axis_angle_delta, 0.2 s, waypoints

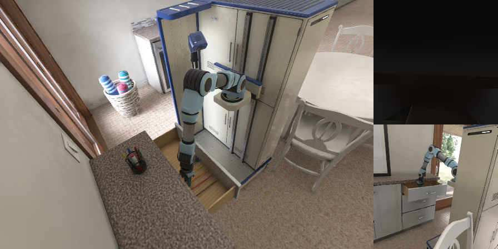R 330 -643 22, 1 -11 -99, -100 5 -1, 26. Camera 767 -837 972, -61 35 -71, 58 81 -11

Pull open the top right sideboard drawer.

position: 0.0 0.0 -0.6
